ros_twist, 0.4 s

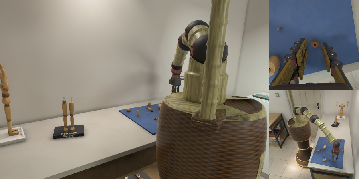R 421 -714 887, 0 2 -100, 75 -67 -1, 33. Base. Camera -144 776 1341, 52 -82 -24, -84 -54 3

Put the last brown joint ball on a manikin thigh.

twist: {linear: {x: -0.002, y: -0.005, z: -0.010}, angular: {x: 0.00, y: 0.00, z: 0.00}}
gripper: {position: 0.033}
cmd_vel: {linear: {x: 0.000, y: 0.000}, angular: {z: 0.000}}
